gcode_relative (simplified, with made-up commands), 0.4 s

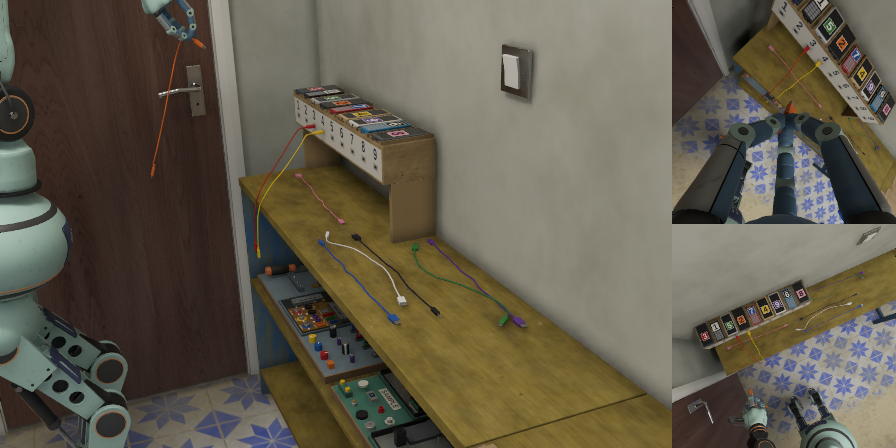R 439 160 1213, 55 1 -83, 17 -98 10, 0, tips 0 -5 148, 5 5 147, -7 6 147. Base. Camera -36 -1736 1460, 38 85 -37, 90 -43 -5

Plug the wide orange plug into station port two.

M100 (base) 3.3 -0.1 0.0
